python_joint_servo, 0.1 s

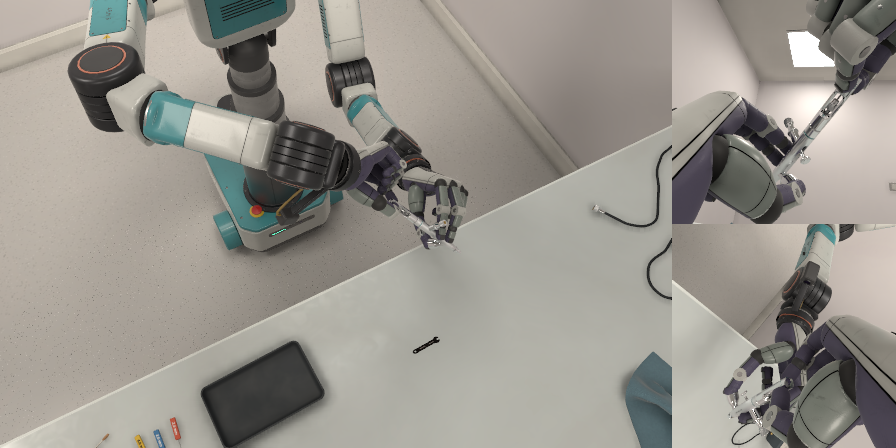R joints 110 22 -93 60 -47 71 36, 664 10 1135, 63 53 -57, -78 40 -48, 0, tips 19 37 104, 19 58 104, 7 32 70, -8 29 64, -17 31 56. L joints 32 -6 -10 93 -41 -9 76, 710 51 1081, 89 -45 -12, -34 -46 -82, 21, tips 14 -29 122, 23 -65 122, 5 -66 123, -8 -29 64, -17 -31 56. Torso joints 369. Camera 1019 -266 1928, -42 20 -89, 45 89 -1
right.servo_j([1.916, 0.380, -1.630, 1.053, -0.827, 1.242, 0.620])
right.gripper.move(0.000)
right.move_thumb(0.019, 0.037, 0.104)
right.move_index(0.019, 0.058, 0.104)
right.move_middle(0.007, 0.032, 0.070)
right.move_ring(-0.008, 0.029, 0.064)
right.move_little(-0.017, 0.031, 0.056)
left.servo_j([0.550, -0.101, -0.176, 1.621, -0.719, -0.160, 1.319])
left.gripper.move(0.021)
left.move_thumb(0.014, -0.029, 0.122)
left.move_index(0.023, -0.065, 0.122)
left.move_middle(0.005, -0.066, 0.123)
left.move_ring(-0.008, -0.029, 0.064)
left.move_little(-0.017, -0.031, 0.056)
torso.move(0.369)

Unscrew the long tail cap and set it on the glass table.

right.servo_j([1.977, 0.326, -1.685, 1.062, -0.967, 1.318, 0.439])
right.move_thumb(0.020, 0.048, 0.098)
right.move_index(0.021, 0.048, 0.098)
right.move_ring(-0.008, 0.029, 0.063)
right.move_little(-0.017, 0.031, 0.057)
left.servo_j([0.551, -0.100, -0.177, 1.621, -0.719, -0.161, 1.319])
left.gripper.move(0.007)
left.move_thumb(0.016, -0.052, 0.113)
left.move_index(0.022, -0.056, 0.120)
left.move_middle(0.006, -0.054, 0.119)
left.move_ring(-0.008, -0.029, 0.063)
left.move_little(-0.016, -0.031, 0.057)
